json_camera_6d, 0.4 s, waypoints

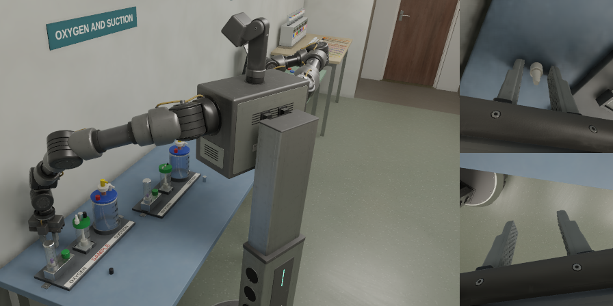R 153 -129 1946, -5 89 46, 0 -46 89, 52. L -669 340 1523, -6 89 46, 100 5 2, 32. Base. Camera 1052, 6 -89 -46
{"right": {"position": [0.153, -0.129, 1.946], "rotation": [-0.999, -0.044, -0.027, -0.004, -0.456, 0.890], "gripper": 0.052}, "left": {"position": [-0.669, 0.340, 1.523], "rotation": [0.009, -0.459, 0.888, 0.998, 0.053, 0.018], "gripper": 0.032}, "base": [0.000, 0.000, 0.000]}

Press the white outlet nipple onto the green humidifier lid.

{"right": {"position": [0.153, -0.129, 1.946], "rotation": [-0.999, -0.044, -0.027, -0.004, -0.457, 0.890], "gripper": 0.052}, "left": {"position": [-0.669, 0.340, 1.523], "rotation": [0.009, -0.460, 0.888, 0.998, 0.054, 0.018], "gripper": 0.000}, "base": [0.000, 0.000, 0.000]}
